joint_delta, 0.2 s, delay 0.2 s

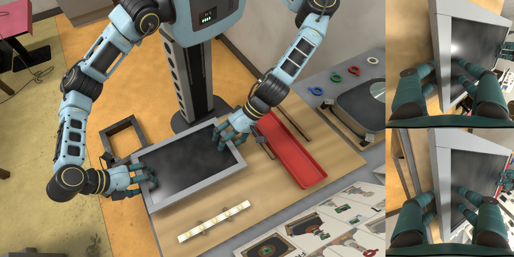R joints -12 63 21 78 102 -98 -97, 376 -477 829, 11 63 -77, 13 76 64, 30, tips 19 -23 132, 19 23 131, -19 23 131, -19 -24 131. L joints 76 -1 -95 72 -80 47 -37, 421 -218 829, -11 -63 -77, -14 -76 64, 30, tips 19 22 131, 19 -24 131, -19 -24 131, -19 23 131. Torso joints 633. Base. Camera 655 -426 1423, -49 23 -84, 57 82 -10

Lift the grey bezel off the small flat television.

R500500501501500500501472t500515494i500479491m500479491r500522491 L500500500500500500501472t500488495i500521492m500520492r500481492 B500500500
